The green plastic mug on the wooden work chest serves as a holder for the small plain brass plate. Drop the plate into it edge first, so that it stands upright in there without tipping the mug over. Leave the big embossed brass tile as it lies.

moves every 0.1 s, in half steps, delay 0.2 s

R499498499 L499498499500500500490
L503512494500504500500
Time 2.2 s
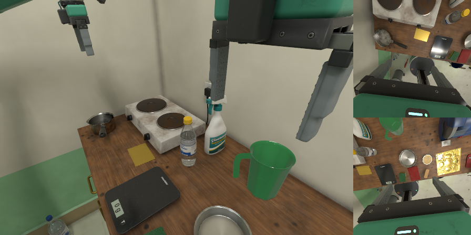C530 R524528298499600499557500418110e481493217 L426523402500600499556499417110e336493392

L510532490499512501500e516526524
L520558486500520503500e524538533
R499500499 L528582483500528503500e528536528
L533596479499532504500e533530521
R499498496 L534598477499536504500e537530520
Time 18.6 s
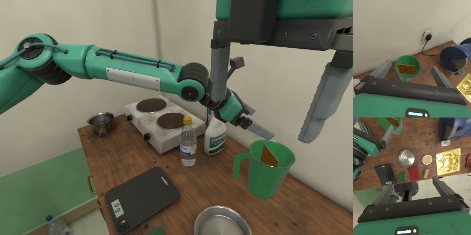C530 R524528298499600499557500418110e481493217 L556565349583555498498500400110e418519361

hold
hold
hold
hold
hold
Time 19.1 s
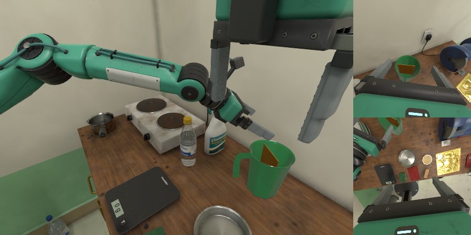C530 R524528298499600499557500418110e481493217 L556565349583555498498500400110e418519361

done
